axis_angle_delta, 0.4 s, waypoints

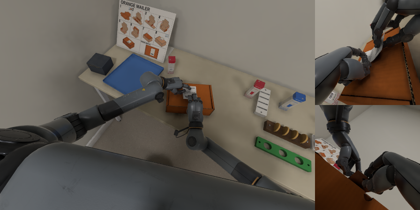R 508 -77 104, 91 9 -41, 40 11 91, 0, tips 16 40 123, 24 53 123, 6 52 124, -14 43 57. L 557 -11 66, 18 -26 -95, -54 78 -31, 0, tips 35 -78 94, 30 -113 119, 6 -40 65, -13 -38 59. Base. Camera 114 14 671, 49 10 -87, 21 -98 0

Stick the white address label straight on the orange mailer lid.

right position: 0.0 0.0 0.0; rotation: 0.28 0.90 0.34 0.1; thumb: 0.0 0.8 -0.3; index: -0.1 -0.7 -0.3; middle: 0.0 -0.5 -0.3; ring: 0.0 0.0 0.0
left position: 0.0 0.0 -1.3; rotation: 0.82 0.57 0.01 1.0; thumb: 0.0 0.0 0.0; index: -0.1 0.7 0.2; middle: 0.0 0.0 0.0; ring: 0.0 0.0 0.0
base: 0.0 0.0 0.0
